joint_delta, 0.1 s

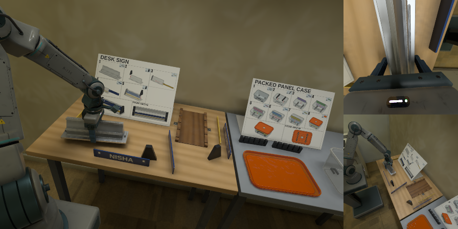R joints -43 38 -50 120 44 42 47, 489 21 893, 0 0 -100, -99 -12 0, 76. Torso joints 521. Camera -141 -299 1496, 82 2 -57, 12 -98 14

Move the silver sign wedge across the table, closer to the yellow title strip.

R468482518518494483487490
